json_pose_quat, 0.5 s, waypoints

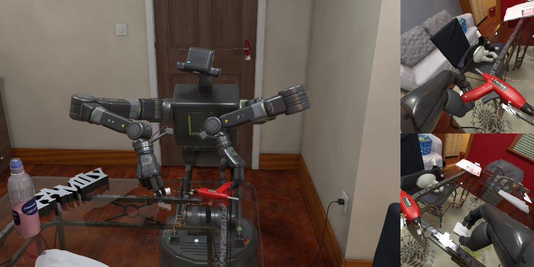R 556 -126 38, -4 27 -96, 98 17 1, 22, tips 15 24 125, 24 61 126, 6 61 126, -11 43 56, -22 42 51. L 465 106 22, 20 -13 -97, -56 -83 0, 22, tips 15 -28 124, 24 -65 125, 6 -65 125, -10 -41 58, -21 -40 53. Camera 1723 112 685, -93 -8 -35, -8 100 -1
{"right": {"position": [0.556, -0.126, 0.038], "rotation": [0.103, -0.636, -0.759, -0.094], "gripper": 0.022, "thumb": [0.015, 0.024, 0.125], "index": [0.024, 0.061, 0.126], "middle": [0.006, 0.061, 0.126], "ring": [-0.011, 0.043, 0.056], "little": [-0.022, 0.042, 0.051]}, "left": {"position": [0.465, 0.106, 0.022], "rotation": [0.035, 0.949, -0.290, 0.116], "gripper": 0.022, "thumb": [0.015, -0.028, 0.124], "index": [0.024, -0.065, 0.125], "middle": [0.006, -0.065, 0.125], "ring": [-0.010, -0.041, 0.058], "little": [-0.021, -0.040, 0.053]}}

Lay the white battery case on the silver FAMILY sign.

{"right": {"position": [0.562, -0.143, 0.039], "gripper": 0.007, "thumb": [0.016, 0.040, 0.121], "index": [0.023, 0.054, 0.123], "middle": [0.006, 0.054, 0.123], "ring": [-0.010, 0.043, 0.056], "little": [-0.022, 0.041, 0.051]}, "left": {"position": [0.465, 0.107, 0.021], "rotation": [0.036, 0.949, -0.290, 0.116], "gripper": 0.006, "thumb": [0.018, -0.056, 0.113], "index": [0.022, -0.051, 0.120], "middle": [0.006, -0.050, 0.119], "ring": [-0.010, -0.043, 0.056], "little": [-0.022, -0.041, 0.051]}}
